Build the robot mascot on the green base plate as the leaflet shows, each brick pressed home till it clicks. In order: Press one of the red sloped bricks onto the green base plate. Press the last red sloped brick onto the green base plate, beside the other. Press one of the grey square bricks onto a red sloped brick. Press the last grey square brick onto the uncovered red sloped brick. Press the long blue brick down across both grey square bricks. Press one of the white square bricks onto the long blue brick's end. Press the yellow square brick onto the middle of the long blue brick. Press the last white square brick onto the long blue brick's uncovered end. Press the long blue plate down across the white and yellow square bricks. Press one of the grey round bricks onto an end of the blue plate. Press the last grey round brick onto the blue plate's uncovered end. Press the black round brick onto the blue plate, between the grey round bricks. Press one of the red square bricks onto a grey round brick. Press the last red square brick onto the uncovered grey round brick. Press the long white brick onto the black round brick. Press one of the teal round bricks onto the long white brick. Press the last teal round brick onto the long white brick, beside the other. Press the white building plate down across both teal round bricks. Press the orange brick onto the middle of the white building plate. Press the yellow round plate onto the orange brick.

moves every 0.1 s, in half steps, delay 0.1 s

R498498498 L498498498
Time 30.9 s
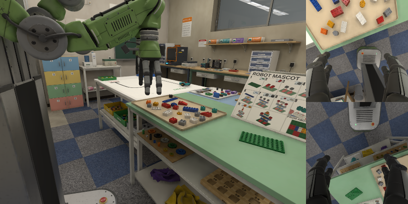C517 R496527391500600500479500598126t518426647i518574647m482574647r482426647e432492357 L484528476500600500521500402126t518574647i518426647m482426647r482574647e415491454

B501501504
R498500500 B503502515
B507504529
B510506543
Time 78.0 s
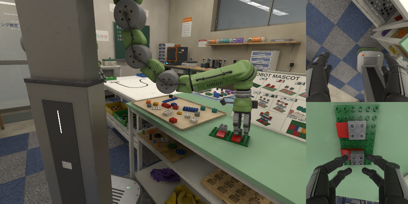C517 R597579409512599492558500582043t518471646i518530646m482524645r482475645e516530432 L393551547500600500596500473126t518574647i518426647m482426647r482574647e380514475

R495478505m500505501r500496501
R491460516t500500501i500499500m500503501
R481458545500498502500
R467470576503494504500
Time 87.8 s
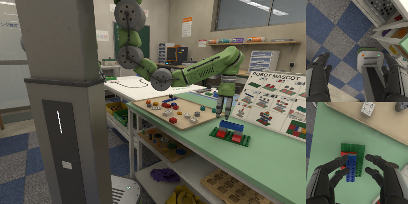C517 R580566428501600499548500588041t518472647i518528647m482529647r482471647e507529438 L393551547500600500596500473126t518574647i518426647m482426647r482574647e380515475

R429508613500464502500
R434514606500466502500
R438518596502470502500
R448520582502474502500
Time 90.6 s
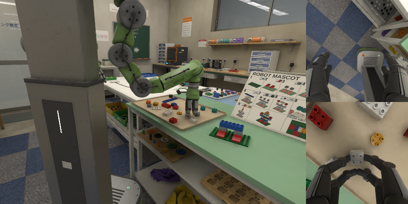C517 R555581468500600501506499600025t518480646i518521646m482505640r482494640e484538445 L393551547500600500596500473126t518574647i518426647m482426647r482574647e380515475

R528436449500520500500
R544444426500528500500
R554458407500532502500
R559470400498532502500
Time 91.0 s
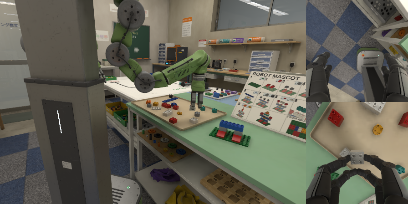C517 R562567456500600501522499598025t518480646i518521646m482505640r482495641e492531444 L393551547500600500596500473126t518574647i518426647m482426647r482574647e380515475

R561476398498532500500
R561480398498532498500
R556484405498530498500
R550488414498526498500
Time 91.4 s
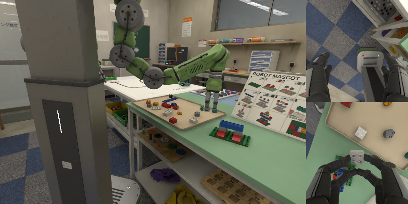C517 R573563438499600501541499591025t518480646i518521646m482505640r482495641e502527440 L393551547500600500596500473126t518574647i518426647m482426647r482574647e380515475

R540490426500522498500
R533490440500518498500
R525492454498512498500
R518494468498508498500
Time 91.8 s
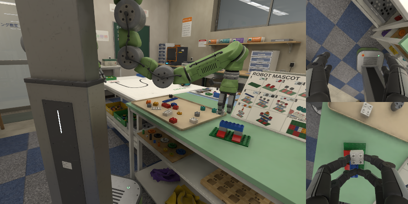C517 R583561422499600502556499583025t518480646i518521646m482505640r482495641e512525435 L393551547500600500596500473126t518574647i518426647m482426647r482574647e380515475

R509496484
hold
hold
hold
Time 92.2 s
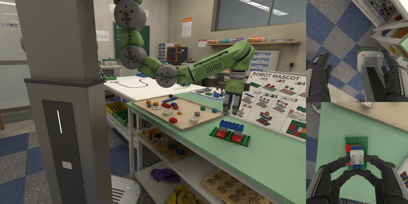C517 R586561417500600501559500581025t518480646i518521646m482505640r482495641e515524433 L393551547500600500596500473126t518574647i518426647m482426647r482574647e380515475

R498498498
R498502498
R496516499500502500500
R496532499e492514502
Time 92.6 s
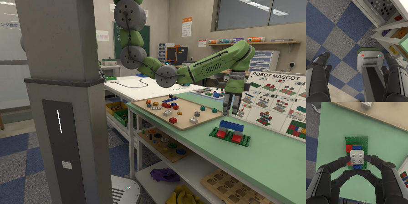C517 R586561417500600500559500581025t518480646i518521646m482505640r482495641e515524433 L393551547500600500596500473126t518574647i518426647m482426647r482574647e380515475

R496534499e490514502
R498526500
R500516500
R502506500
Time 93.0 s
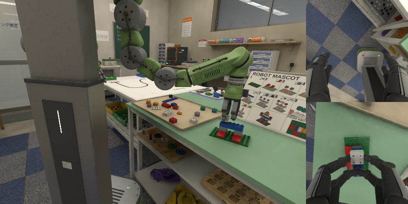C517 R585568417500600501560500580025t518480646i518521646m482505640r482495641e514527433 L393551547500600500596500473126t518574647i518426647m482426647r482574647e380515475

R498502502
R495500503
R492500502
R491500498
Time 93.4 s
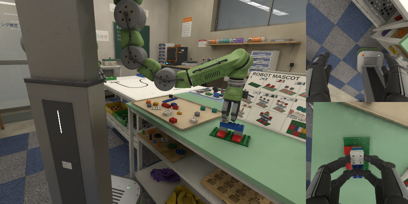C517 R585569418500600501560500580025t518480646i518521646m482505640r482495641e513528433 L393551547500600500596500473126t518574647i518426647m482426647r482574647e380515475

R495500495
R499500494
R503500495
R504500497
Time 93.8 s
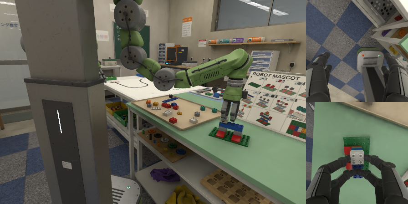C517 R585569417500600501560500580025t518480646i518521646m482505640r482495641e513528433 L393551547500600500596500473126t518574647i518426647m482426647r482574647e380515475

R502500502
R499500504
R496504503
R496508501
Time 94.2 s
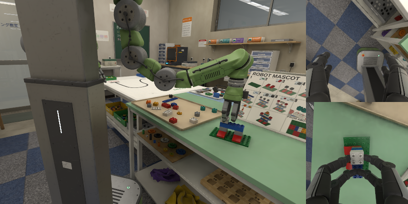C517 R586569417500600501560500580025t518480646i518521646m482505640r482495641e514528433 L393551547500600500596500473126t518574647i518426647m482426647r482574647e380515475

R496514499
R494520499
R494522499
R494524499498500502500
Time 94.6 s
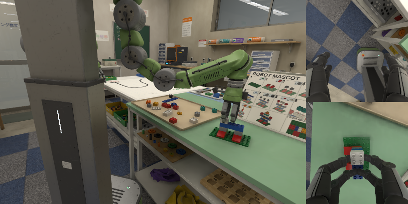C517 R585570417500600501559499580025t518480646i518521646m482505640r482495641e513528433 L392551547500600500596500473126t518574647i518426647m482426647r482574647e380515475

hold
Rt500519493i500472489m500487494r500513493
R494514501t500506498i500490498m500495498r500505498
R496504501500500500500t500499500i500500501m500501500r500499500
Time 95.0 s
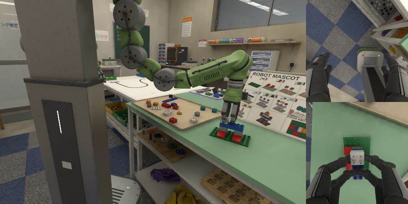C517 R585570417500600500560500580025t518481645i518522646m482505641r482494641e514528433 L392551547500600500596500473126t518574647i518426647m482426647r482574647e380515475

R498500500t500499500i500501500r500499500
R498496498t500498500i500501500m500501500r500499500
Rt500498500i500501500m500502500r500498500
Rt500494500i500505500m500508501r500492501
